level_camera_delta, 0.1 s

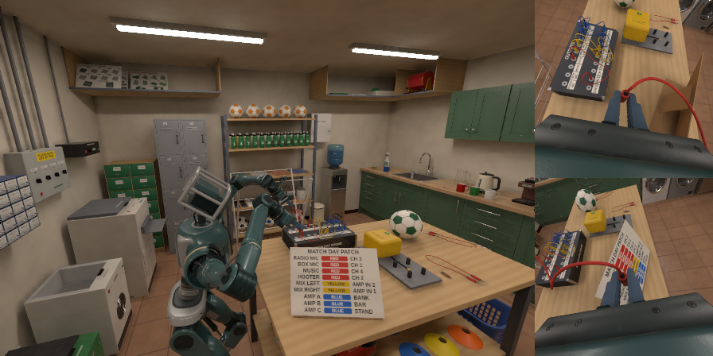R 131 417 860, 74 61 28, 36 0 -93, 13. L 130 458 1233, 67 73 16, 24 0 -97, 13. Base. Camera 862, 0 23 97, 100 1 0

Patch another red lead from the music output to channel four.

R500500500500500500487 L500500500500500500487 B505484548
